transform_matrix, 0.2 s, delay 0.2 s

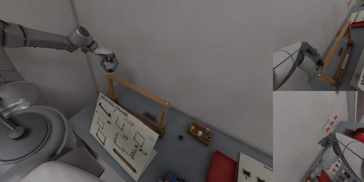R 468 -490 523, 59 69 -42, 55 -72 -42, 104, tips 9 -10 133, 25 112 135, 7 113 135, -11 113 131. L 535 556 356, 0 -7 -100, -83 56 -3, 22, tips 15 -31 134, 26 -69 135, 7 -69 135, -11 -46 60. Base. Head 37 42. Camera 120 50 747, 60 44 -66, 59 -80 0
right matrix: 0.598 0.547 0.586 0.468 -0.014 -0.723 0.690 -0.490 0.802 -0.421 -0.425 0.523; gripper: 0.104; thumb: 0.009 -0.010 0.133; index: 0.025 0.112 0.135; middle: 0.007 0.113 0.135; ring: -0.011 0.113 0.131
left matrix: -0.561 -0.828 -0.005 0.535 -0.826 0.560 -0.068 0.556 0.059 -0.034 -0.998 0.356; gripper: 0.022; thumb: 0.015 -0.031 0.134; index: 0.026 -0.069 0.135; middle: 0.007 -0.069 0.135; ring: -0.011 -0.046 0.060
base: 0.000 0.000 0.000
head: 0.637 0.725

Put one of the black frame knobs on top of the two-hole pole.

left matrix: -0.508 -0.861 0.005 0.548 -0.861 0.508 -0.003 0.595 0.000 -0.006 -1.000 0.334; gripper: 0.007; thumb: 0.015 -0.057 0.125; index: 0.024 -0.055 0.131; middle: 0.007 -0.058 0.131; ring: -0.011 -0.046 0.061
